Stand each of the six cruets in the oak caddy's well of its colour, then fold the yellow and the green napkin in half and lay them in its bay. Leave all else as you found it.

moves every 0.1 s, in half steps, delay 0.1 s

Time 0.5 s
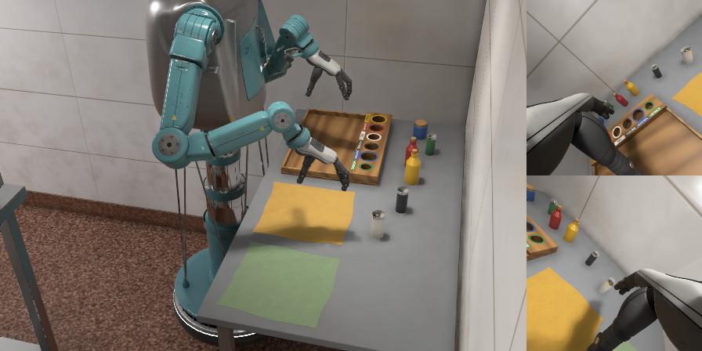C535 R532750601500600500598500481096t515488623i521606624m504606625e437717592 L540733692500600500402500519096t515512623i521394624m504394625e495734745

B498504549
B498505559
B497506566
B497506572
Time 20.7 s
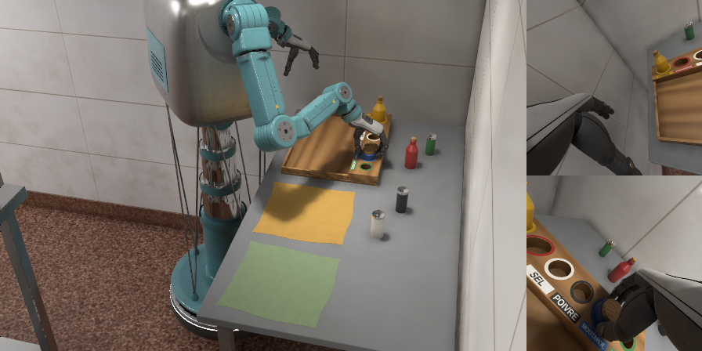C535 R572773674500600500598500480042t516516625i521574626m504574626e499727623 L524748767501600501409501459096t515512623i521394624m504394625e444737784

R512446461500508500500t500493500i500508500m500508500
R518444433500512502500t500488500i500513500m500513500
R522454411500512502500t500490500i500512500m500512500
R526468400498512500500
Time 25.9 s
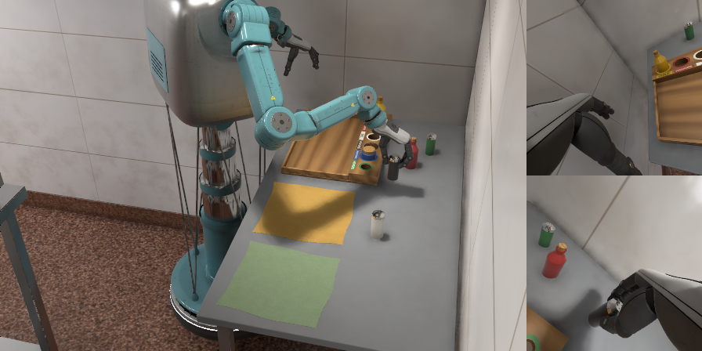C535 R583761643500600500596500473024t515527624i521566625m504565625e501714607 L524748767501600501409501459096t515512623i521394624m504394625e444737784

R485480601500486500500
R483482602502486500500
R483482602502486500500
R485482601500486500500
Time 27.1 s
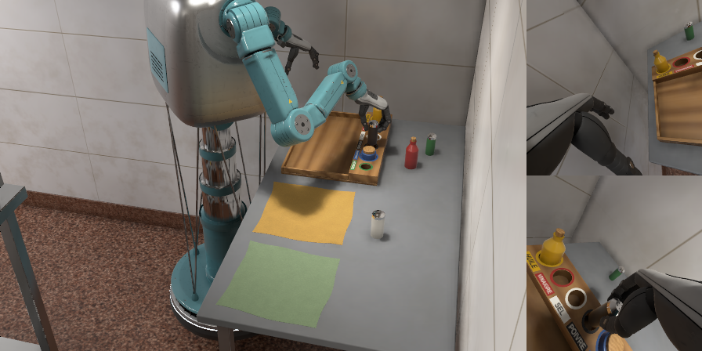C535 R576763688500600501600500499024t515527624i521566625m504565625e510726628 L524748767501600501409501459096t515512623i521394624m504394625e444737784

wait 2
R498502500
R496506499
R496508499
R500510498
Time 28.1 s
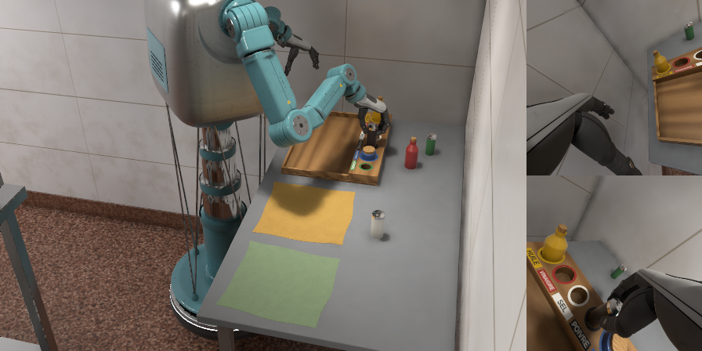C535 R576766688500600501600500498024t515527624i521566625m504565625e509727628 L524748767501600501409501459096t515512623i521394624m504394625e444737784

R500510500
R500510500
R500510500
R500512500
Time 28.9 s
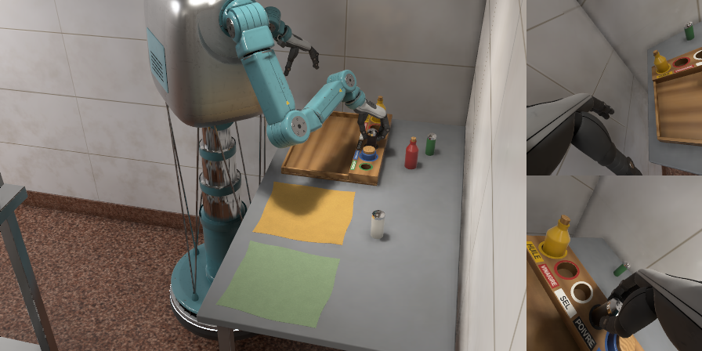C535 R576770688500600501600500498024t515527624i521566625m504565625e507727629 L524748767501600501409501459096t515512623i521394624m504394625e444737784

R500510500
R500508500
R500506500
hold
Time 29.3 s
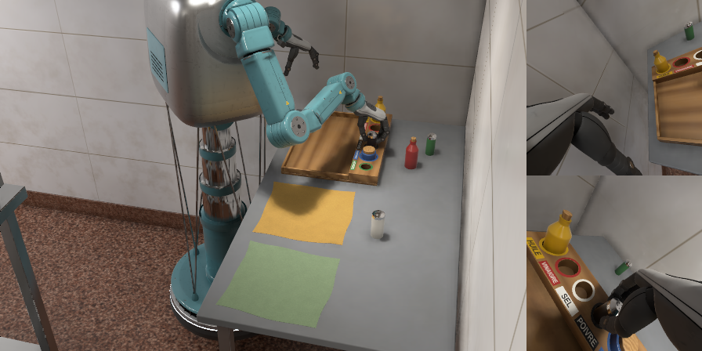C535 R576773688500600500600500498024t515527624i521566625m504565625e507728629 L524748767501600501409501459096t515512623i521394624m504394625e444737784

hold
R500500500500498500500t501520494i499486496m501492497
Rt500507499i500495499m500497499
R500500500500498500500t500499500i500501500m500501500
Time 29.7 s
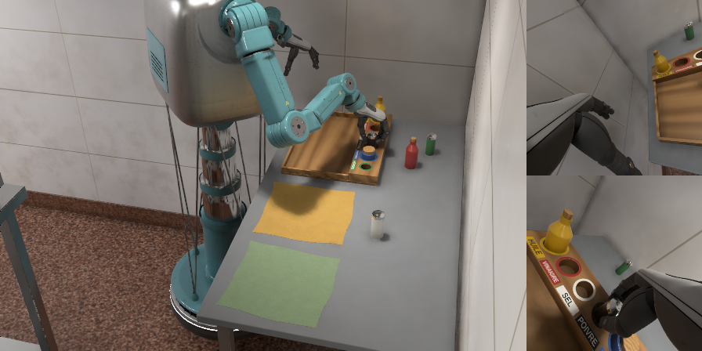C535 R576773688500600500600500499024t515526624i521567625m504565625e507728629 L524748767501600501409501459096t515512623i521394624m504394625e444737784

R500498500t500499500i500501500
R500484500t500499500i500502500m500502500
R502464498t500499500i500502500m500503500
R505440497500496500500t500495500i500506500m500507500
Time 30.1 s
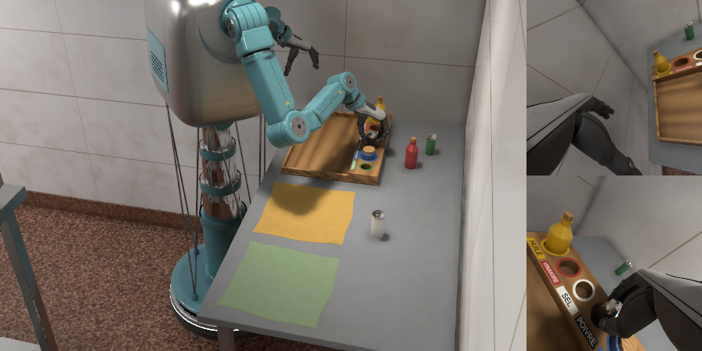C535 R576769688500600500600500500029t515524625i521569626m503568626e508727629 L524748767501600501409501459096t515512623i521394624m504394625e444737784

R513426493500492500500t500490500i500511500m500511500
R535426480500490500500t500486500i500515500m500515500e540468477
R554438468500488500500t500488500
R573460458500490500500
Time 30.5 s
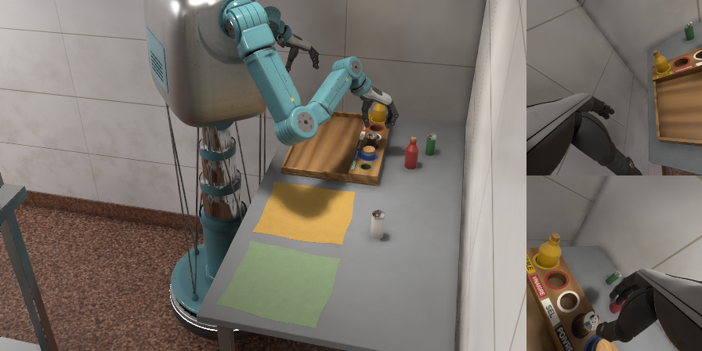C535 R584754683500600500600500508058t515510625i521584626m503583626e515721624 L524748767501600501409501459096t515512623i521394624m504394625e444737784

R580482454500490500500
R582494454500492500500m501501500
R578498455500492500500
R564500464500494500500
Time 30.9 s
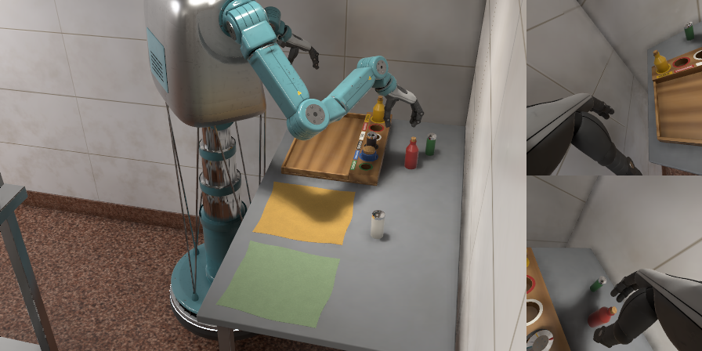C535 R599752675499600500599501513061t515508625i521585626m504585626e522715622 L524748767501600501409501459096t515512623i521394624m504394625e444737784

R547500473500496500500
R526500486
R507500494500498498500
hold
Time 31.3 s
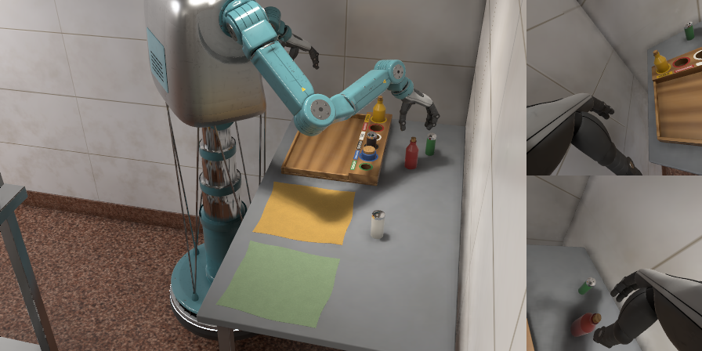C535 R605752671500600500599500515061t515508625i521585626m504585626e525713622 L524748767501600501409501459096t515512623i521394624m504394625e444737784

hold
hold
R500516502
R500532502
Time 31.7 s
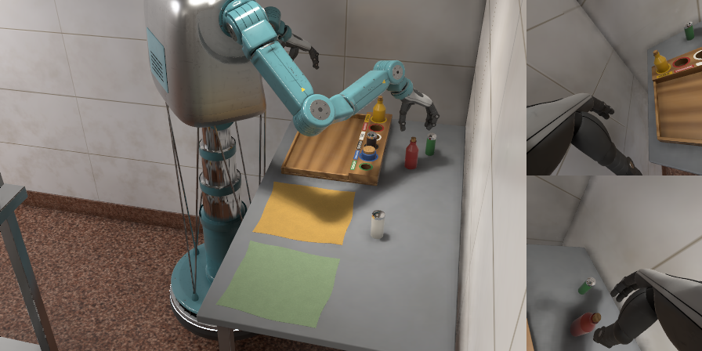C535 R605755672500600500599500516061t515508625i521585626m504585626e524714622 L524748767501600501409501459096t515512623i521394624m504394625e444737784

R498552500
R498564500
R498572500
R498568500
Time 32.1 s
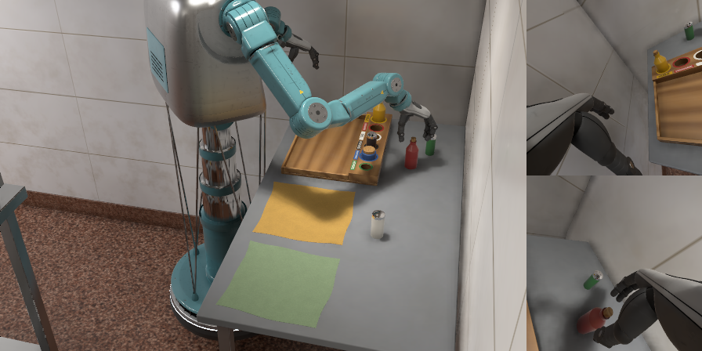C535 R605768672500600500599500516061t515508625i521585626m504585626e522717625 L524748767501600501409501459096t515512623i521394624m504394625e444737784

R498556500
R498540500
R500520500
hold
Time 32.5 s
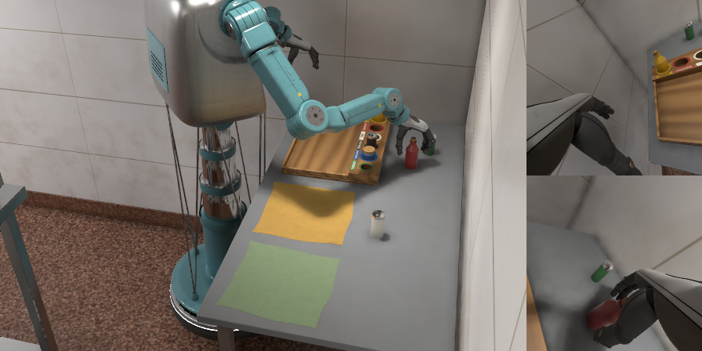C535 R605775672500600500599500516061t515508625i521585626m504585626e520720627 L524748767501600501409501459096t515512623i521394624m504394625e444737784

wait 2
Rt500504500i500495500m500494500
Rt500510500i500489500m500489500
Rt500511500i500488500m500488500
Rt500511500i500488500m500487500
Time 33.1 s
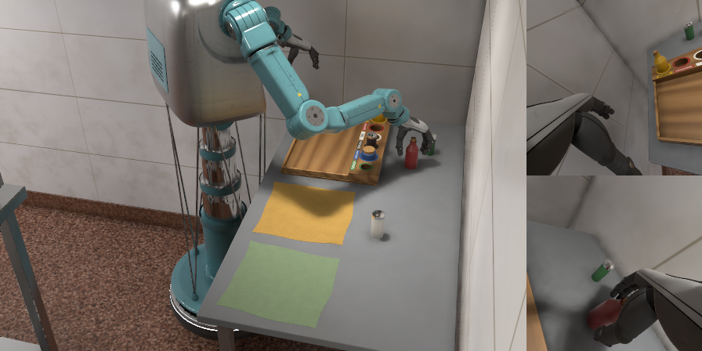C535 R605775672500600500599500516049t515514625i521578626m504577626e520720627 L524748767501600501409501459096t515512623i521394624m504394625e444737784

Rt500510500i500488500m500488500
Rt500510500i500494500m500494500
Rt500503499m500498499
Rt501514496i499492497m500496497
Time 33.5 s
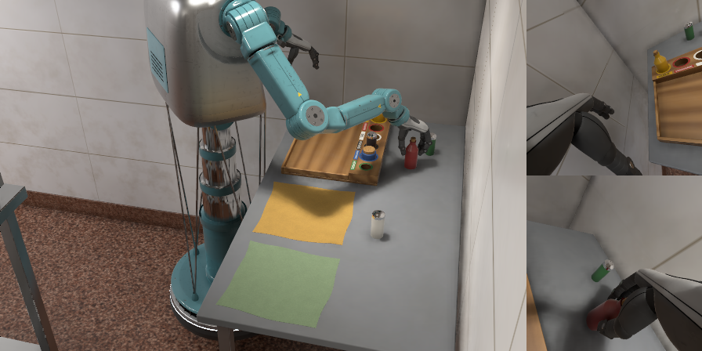C535 R605775672500600500599500516033t515521625i522569626m504569627e520720627 L524748767501600501409501459096t515512623i521394624m504394625e444737784

Rt502523493i499485495m500491496
Rt502527492i499484494
R498490502t501519496i499489497m500493498
R497474505t501517496m500494498
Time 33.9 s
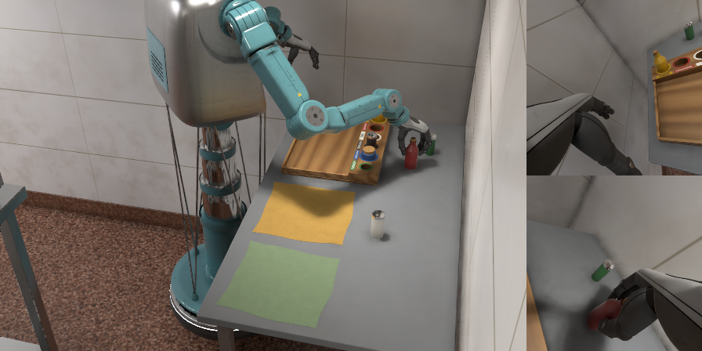C535 R605774672500600500599500516031t515522624i521568625m504568625e520720627 L524748767501600501409501459096t515512623i521394624m504394625e444737784

R492460518
R484450540
R473452565t502520495i499488497m501493498
R466464579t502523494i499486496m501492497
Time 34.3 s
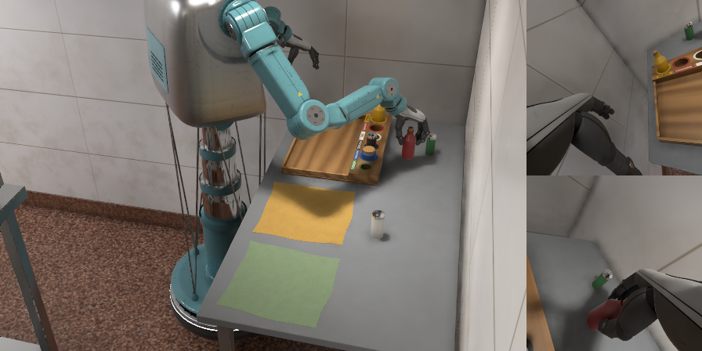C535 R600764682500600500599500516031t515522624i521568625m504568625e521720628 L524748767501600501409501459096t515512623i521394624m504394625e444737784

R461474586t502525493i499484496m501491497
R462478588i500484495
R460482588e507516552
R462482590e507514554
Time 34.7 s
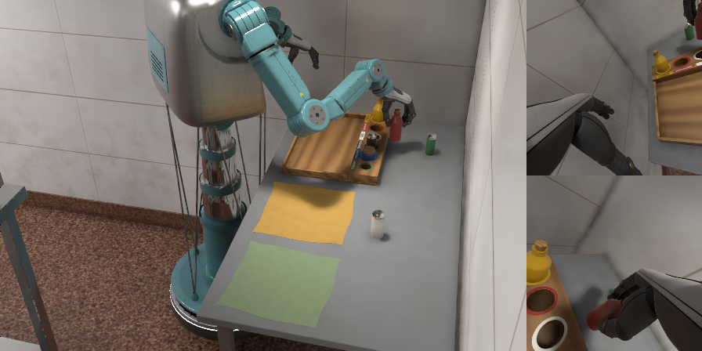C535 R593761698500600500599500516031t515522624i522568625m504568625e522724638 L524748767501600501409501459096t515512623i521394624m504394625e444737784

R462486588
R463494584
R470506568
R481522545
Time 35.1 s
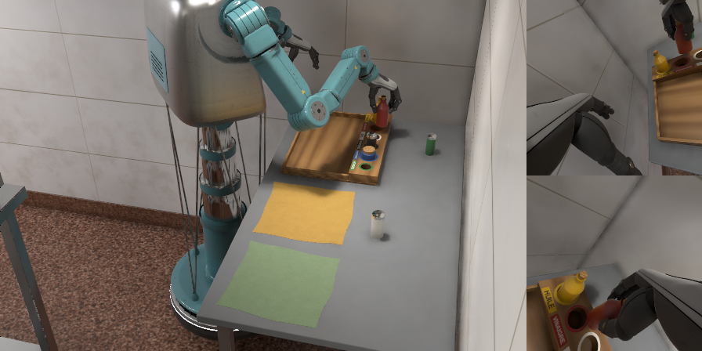C535 R585760716500600500599500516031t515522624i522567625m504568625e522727650 L524748767501600501409501459096t515512623i521394624m504394625e444737784

R491524522
R495514507502500500500
hold
hold
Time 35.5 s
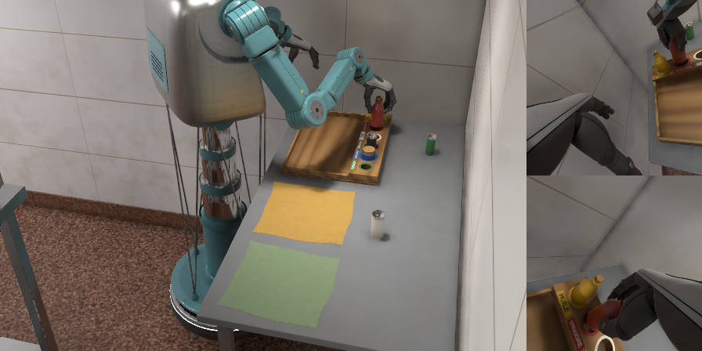C535 R584763717500600500599500516031t515522624i522567625m504568625e521728652 L524748767501600501409501459096t515512623i521394624m504394625e444737784

hold
R500500500
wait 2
R500502500
R500506500
R500508500
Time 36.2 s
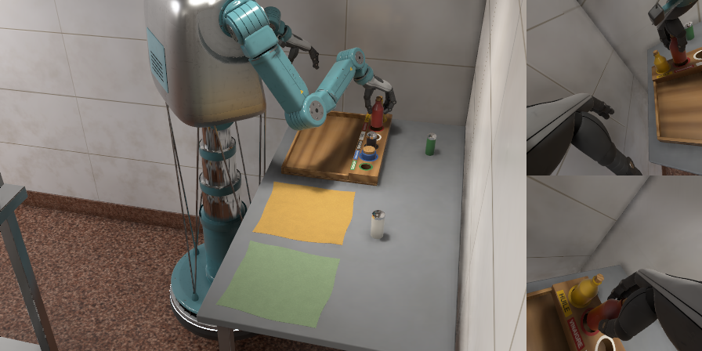C535 R584764717500600501599500516031t515522624i522567625m504568625e521728652 L524748767501600501409501459096t515512623i521394624m504394625e444737784

R500510500
R500510500
R500510500
R500510500
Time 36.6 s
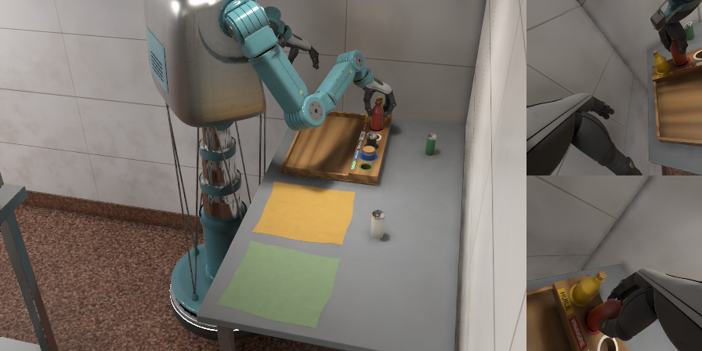C535 R584766717500600501599500515031t515522624i522567625m504568625e520728652 L524748767501600501409501459096t515512623i521394624m504394625e444737784

R500510500
R500510500
R500510500t503525492i498485495
R500510500
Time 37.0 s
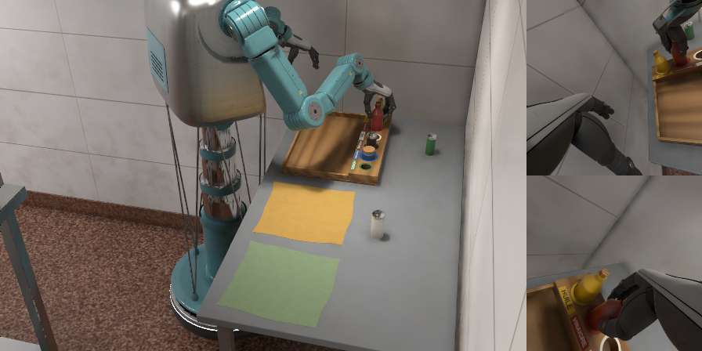C535 R584768717500600500599500515031t515522624i522568625m504568625e519729652 L524748767501600501409501459096t515512623i521394624m504394625e444737784

R500510500
R498512500
R498512500
R500510500
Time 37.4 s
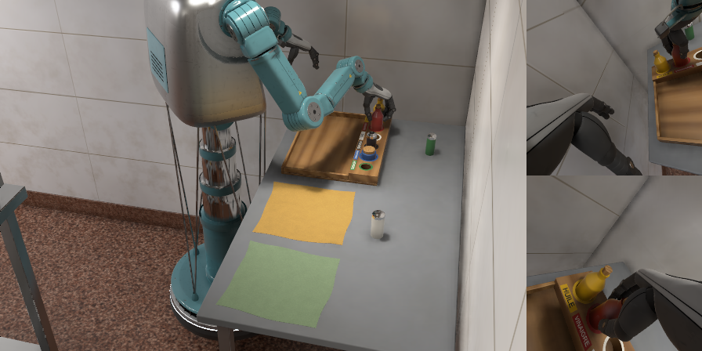C535 R584771717500600501599500515031t515522624i521568625m504568625e519729653 L524748767501600501409501459096t515512623i521394624m504394625e444737784

R500510500
R500510500
R500508500
R500506500
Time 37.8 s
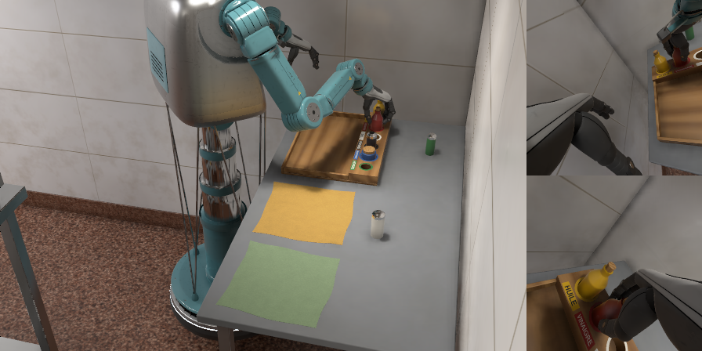C535 R584773717500600500599500516031t515522624i521568625m504568625e518729653 L524748767501600501409501459096t515512623i521394624m504394625e444737784

hold
hold
R500502500500502500500t501519496i499488497m500493498
R500502500500504500500t500506499i500496499m500498499
Rt500499500i500501500m500501500
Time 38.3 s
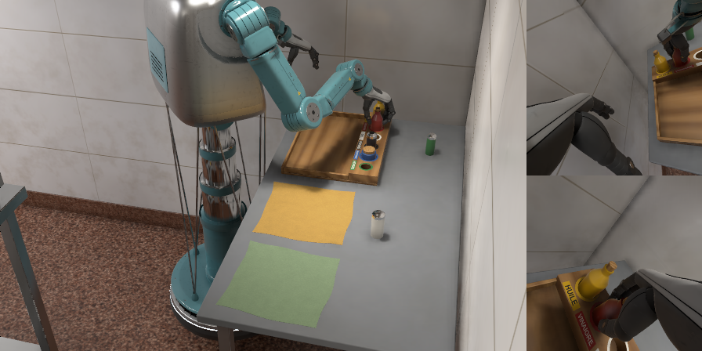C535 R584773717500600501599499515031t515522624i521568625m504568625e518730653 L524748767501600501409501459096t515512623i521394624m504394625e444737784

R500498500t500499500
R500482500t500499500i500502500m500502500
R502462498t500498500i500502500m500502500
R509438494500502500500t500495500i500506500m500507500e523486495
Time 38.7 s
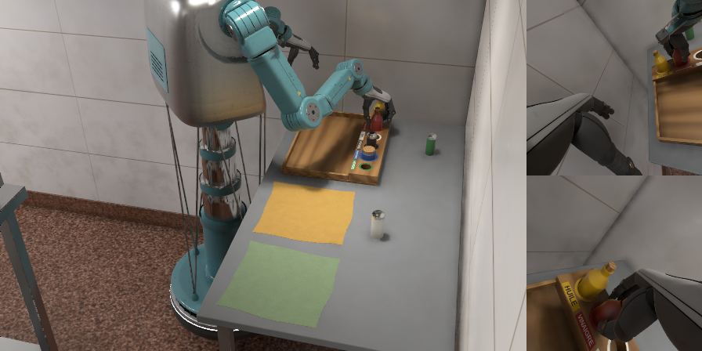C535 R584771717500600501599500514036t515519624i521570625m504570625e519729653 L524748767501600501409501459096t515512623i521394624m504394625e444737784

R519422486500506500500t500490500i500511500m500512500
R541428473500508500500t500490500i500513500m500513500
R562446456498510502500
R576470445498510502500t500497500
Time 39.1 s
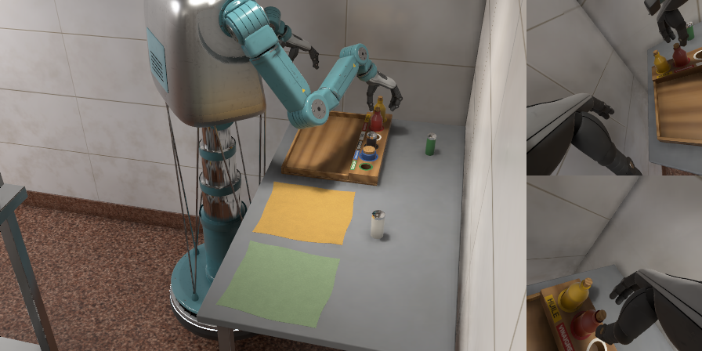C535 R590757713500600500600500510057t515510624i521582625m504582625e526725652 L524748767501600501409501459096t515512623i521394624m504394625e444737784

R582488442500508500500
R583498439500508498500
R583500439500508500500
R581500440500508500500
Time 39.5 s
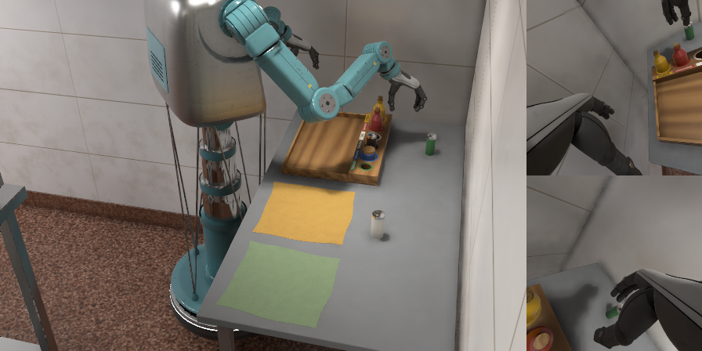C535 R607754701500600500600500503061t515508624i521585625m504585625e532719650 L524748767501600501409501459096t515512623i521394624m504394625e444737784

R576500445500506498500
R562500456500506498500
R546498468
R525498482
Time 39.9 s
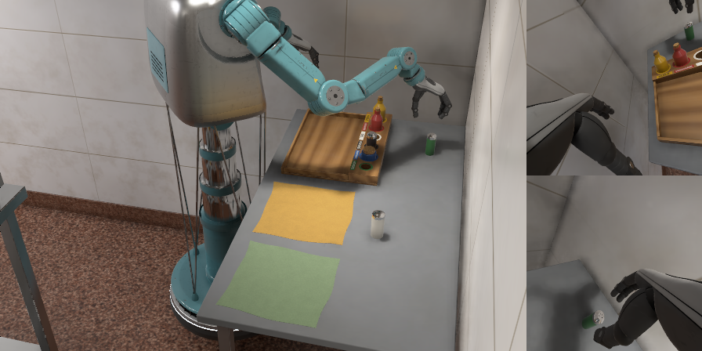C535 R623754690499600500600501498061t515508624i521585625m504585625e538714650 L524748767501600501409501459096t515512623i521394624m504394625e444737784

hold
hold
hold
hold
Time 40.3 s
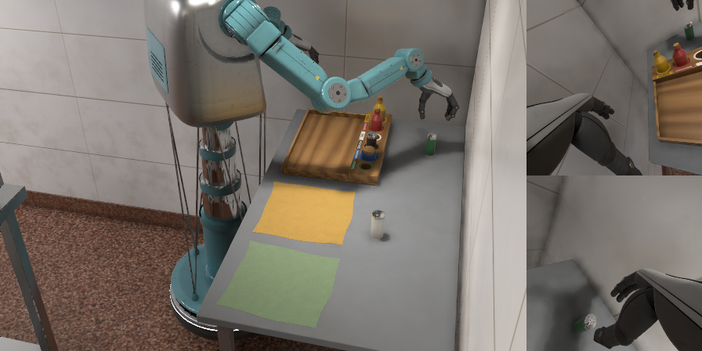C535 R624754689500600500600500498061t515508624i521585625m504585625e538714650 L524748767501600501409501459096t515512623i521394624m504394625e444737784

R500516500t500505500i500495500m500495500
R500532500t501508500m500498500
R498550502t500503500i500498500
R500562500t500504500i500498500m500498500
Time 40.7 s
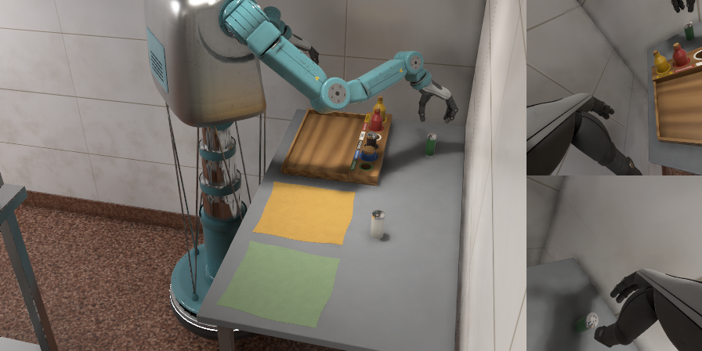C535 R624758689500600500600500498053t515513624i521581625m504582625e537715651 L524748767501600501409501459096t515512623i521394624m504394625e444737784

R500570500t500511499i500492499m500495499
R500568500t500502500i500498500m500499500
R498554500t500498500i500501500m500499500
R500536500
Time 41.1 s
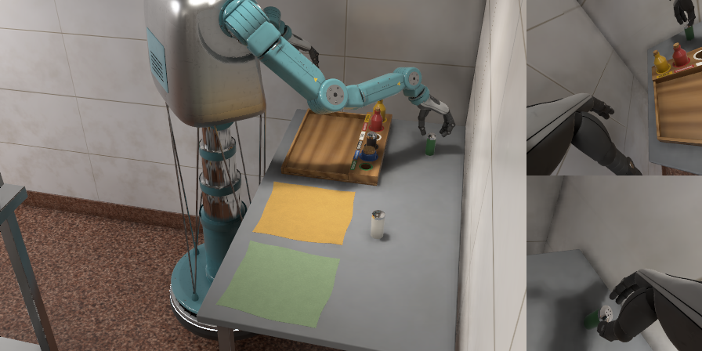C535 R624772689500600500600500498044t515519624i521577625m504580625e536717654 L524748767501600501409501459096t515512623i521394624m504394625e444737784

R500520500
R500506500
hold
hold
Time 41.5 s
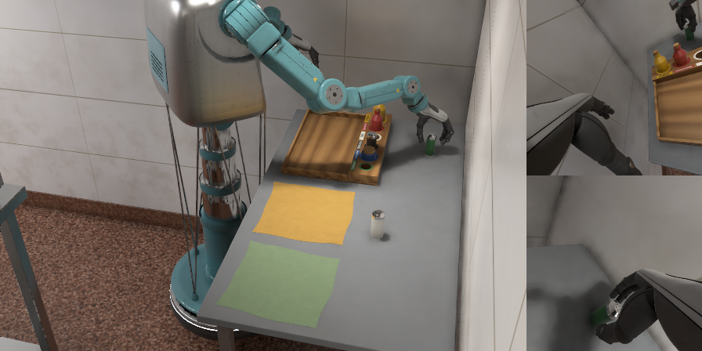C535 R624775689500600500600500498050t515514624i521580625m504580625e535717655 L524748767501600501409501459096t515512623i521394624m504394625e444737784

hold
Rt500506500i500495500m500494500
Rt500511500i500489500m500489500
Rt500512500i500488500m500488500
Rt500510500i500488500m500488500
Rt500509500i500489500m500489500
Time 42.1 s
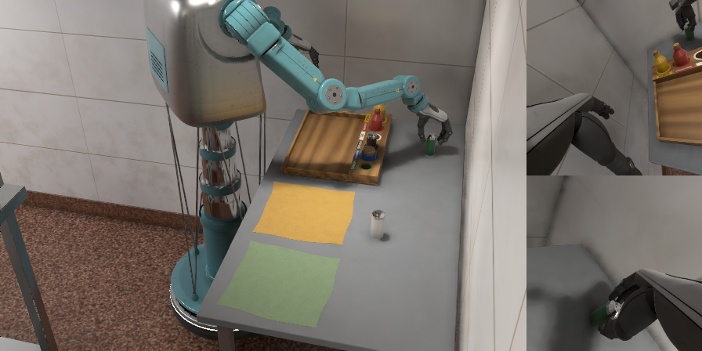C535 R624775689500600500600500498029t515525624i521569625m504569625e535717655 L524748767501600501409501459096t515512623i521394624m504394625e444737784

Rt500509500i500495500m500495500
Rt500503499i500498499m500499499
Rt501513496i499492497m501497498
Rt502522492i499486495m501493497
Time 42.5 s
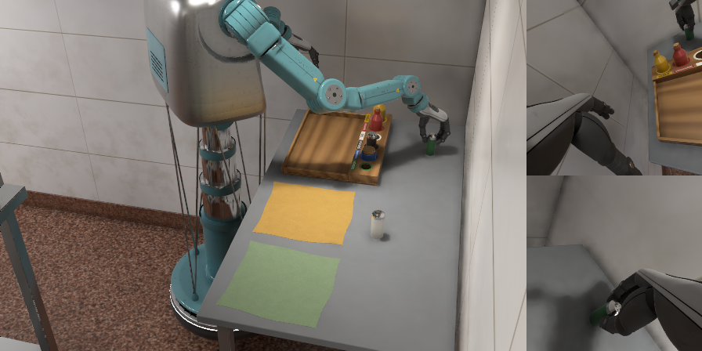C535 R624775689500600500600500498023t515526625i521565626m504564626e535717655 L524748767501600501409501459096t515512623i521394624m504394625e444737784

Rt503525491i499484494m501492496
R498490500t503525491i499482494m500490496
R496474501
R485454499e494500473
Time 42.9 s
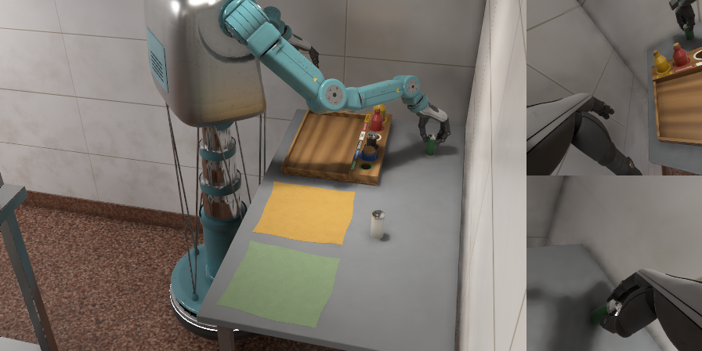C535 R623773689500600500600500498020t515529624i521565625m504564625e535717654 L524748767501600501409501459096t515512623i521394624m504394625e444737784

R467438501e487506460
R445434500e475514452
R427440501e467518452
R416446500
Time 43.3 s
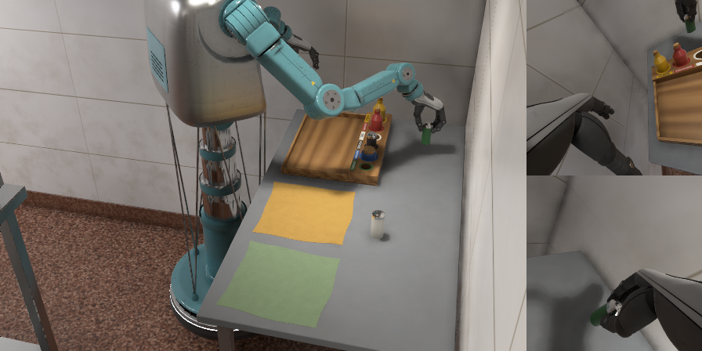C535 R615762689500600500600500498020t515529624i521565625m503563625e531720645 L524748767501600501409501459096t515512623i521394624m504394625e444737784

R412450498
R410452499
R410454501
R412454500
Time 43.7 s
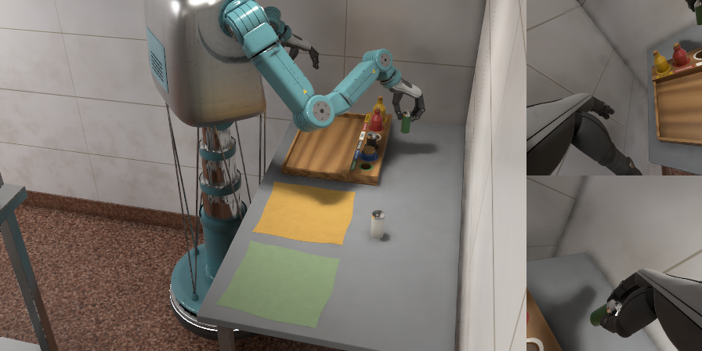C535 R597751689501600500600499499020t515529624i521565625m503563625e523723636 L524748767501600501409501459096t515512623i521394624m504394625e444737784

R414456500498502500500
R424462500
R441470500
R463482500500500502500
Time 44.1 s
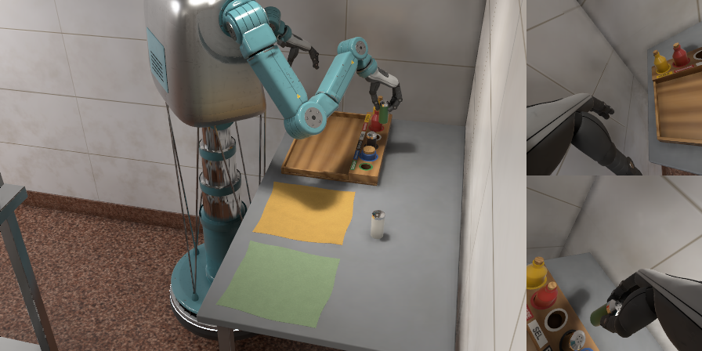C535 R579742689501600500600499498020t516529624i521565625m503563625e518724633 L524748767501600501409501459096t515512623i521394624m504394625e444737784

R485492499
hold
hold
B499499500
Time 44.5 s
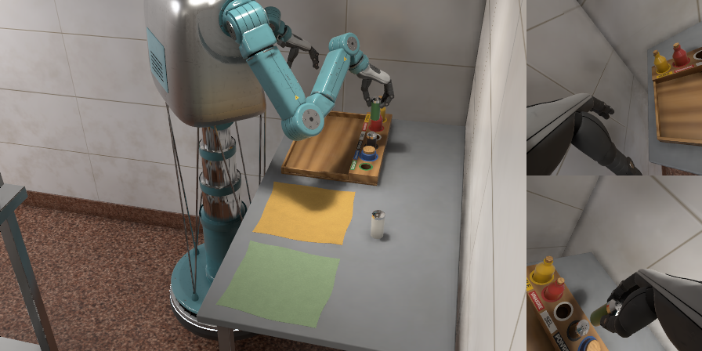C535 R577741689500600500600500498020t516529624i521565625m503563625e518724633 L524748767501600501409501459096t515512623i521394624m504394625e444737784

B494493500
Rt501525491 B484482500
B474471500
B467463500
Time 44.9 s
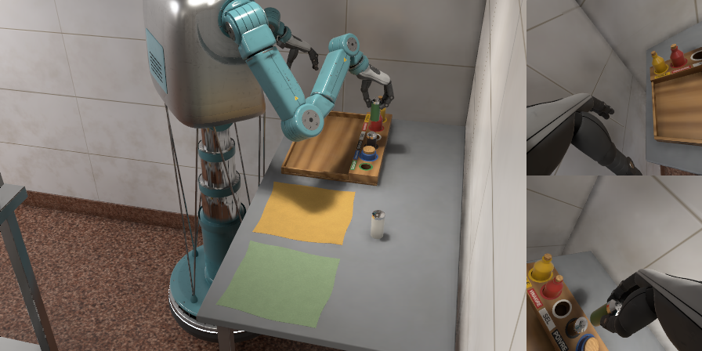C535 R574741681500600499600500498020t515529624i521565625m503564625e515724624 L521748759501600500409501459096t515512623i521394624m504394625e441737775

B466461499
B469464499
R501500504 B476473500
B487485501
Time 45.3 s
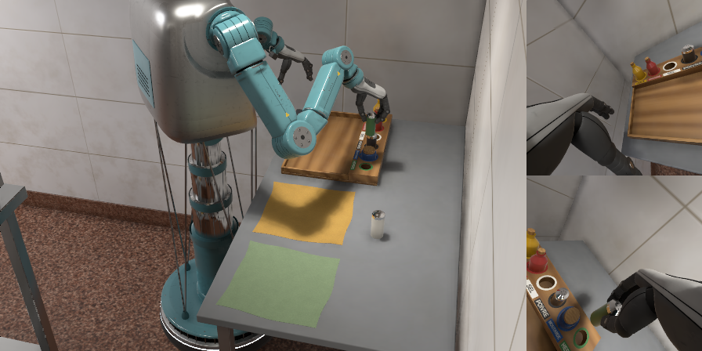C535 R569741661500600500600500498020t515529624i521565625m503564625e509724605 L516748739501600501409501459096t515512623i521394624m504394625e435737756

hold
hold
hold
hold
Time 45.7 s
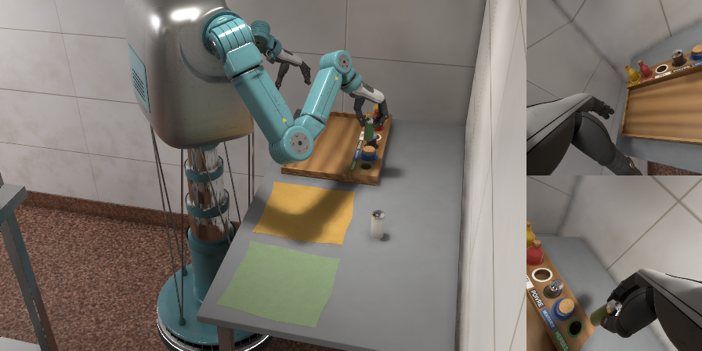C535 R568741660500600500600500498020t515529624i521565625m503564625e509724604 L515748738501600501409501459096t515512623i521394624m504394625e435737755

hold
hold
hold
hold
